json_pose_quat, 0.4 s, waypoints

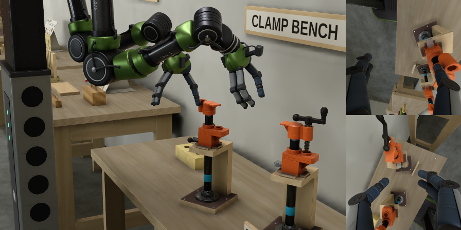R 407 -494 415, 33 -27 -91, -84 -52 -15, 61, tips 0 -40 146, 12 38 147, -12 38 147. L 306 -218 353, -11 -25 -96, 99 3 -12, 126, tips 0 75 145, 12 -74 147, -12 -74 147. Base. Camera -356 -1674 736, 39 88 -26, 91 -41 0
{"right": {"position": [0.407, -0.494, 0.415], "rotation": [0.034, 0.845, -0.490, 0.213], "gripper": 0.061, "thumb": [0.000, -0.040, 0.146], "index": [0.012, 0.038, 0.147], "middle": [-0.012, 0.038, 0.147]}, "left": {"position": [0.306, -0.218, 0.353], "rotation": [0.047, 0.686, 0.714, -0.130], "gripper": 0.126, "thumb": [0.000, 0.075, 0.145], "index": [0.012, -0.074, 0.147], "middle": [-0.012, -0.074, 0.147]}, "base": [0.000, 0.000, 0.000]}

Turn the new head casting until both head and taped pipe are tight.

{"right": {"position": [0.408, -0.495, 0.414], "index": [0.012, 0.039, 0.147], "middle": [-0.012, 0.039, 0.147]}, "left": {"position": [0.370, -0.244, 0.352], "rotation": [0.045, 0.685, 0.715, -0.129], "thumb": [0.000, 0.075, 0.146], "index": [0.012, -0.073, 0.147], "middle": [-0.012, -0.073, 0.147]}}
